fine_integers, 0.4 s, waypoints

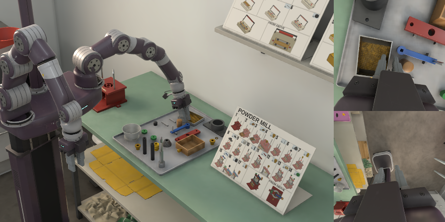R 402 -198 1148, 0 0 -100, 0 -100 0, 32. L 246 648 867, 34 -2 -94, -5 -100 0, 21. Base. Camera 1590 -1124 2276, -54 66 -52, 77 64 0
40163,-19763,114768,-31403,-2,-38,3152,24577,64826,86736,30824,-695,5479,2116,0,0,0

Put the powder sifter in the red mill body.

40182,-19690,114775,-31397,-6,-35,3152,23843,65334,89378,30904,-749,4825,3116,-1,2,-2
